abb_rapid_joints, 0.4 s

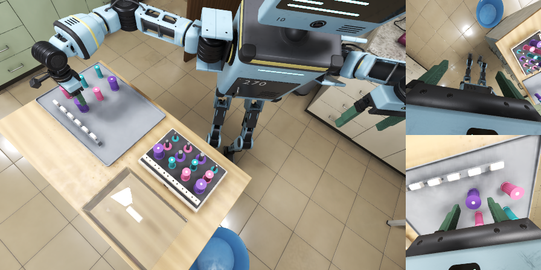R joints 107 114 -89 81 93 -87 4, 185 -762 968, 0 0 -100, -61 -79 0, 63. L joints 144 28 -77 91 -59 115 -107, 412 129 1285, 0 0 -100, 0 -100 0, 110. Torso joints 446. Base. Camera 695 -343 1692, -46 11 -88, -1 99 13
T_ROB_R: MoveAbsJ [106.8,113.9,-89.0,80.6,92.8,-86.5,4.5], vmax, fine, tool0;
T_ROB_R: g_MoveTo 63.0;
T_ROB_L: MoveAbsJ [143.6,27.9,-77.1,90.8,-58.8,115.0,-106.7], vmax, fine, tool0;
T_ROB_L: g_MoveTo 110.0;
Set_torso [446.0];
Set_base [0.0,0.0,0.0];

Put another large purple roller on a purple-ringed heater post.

T_ROB_R: MoveAbsJ [106.7,113.6,-91.7,80.3,93.3,-83.7,4.4], vmax, fine, tool0;
T_ROB_R: g_MoveTo 60.0;
T_ROB_L: MoveAbsJ [143.6,27.8,-77.1,90.7,-58.8,115.0,-106.7], vmax, fine, tool0;
